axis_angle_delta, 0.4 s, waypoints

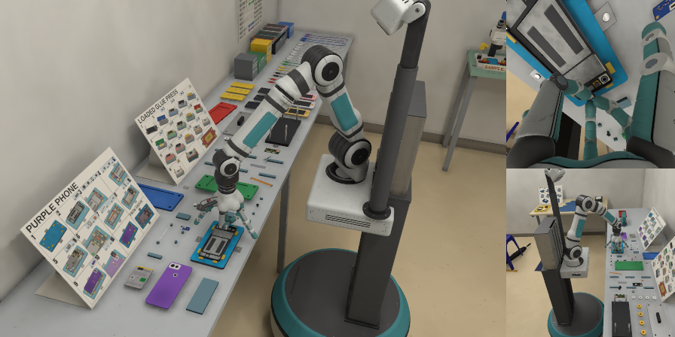R 410 294 34, 0 -1 -100, -5 -100 1, 8, tips 0 -12 133, 101 -33 138, 8 10 133, -7 10 132, -106 -34 135. Base. Camera 19 1341 1033, 23 -79 -57, -96 -29 1

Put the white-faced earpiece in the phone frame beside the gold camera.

position: -0.1 0.0 -0.8; rotation: 0.26 0.33 0.91 0.8; gripper: 0.5; thumb: 0.0 0.2 -0.2; index: 0.1 0.0 -0.1; middle: -0.1 -0.2 -0.1; ring: 0.1 -0.2 -0.1; little: 0.0 0.0 0.0
base: 0.0 0.0 0.0
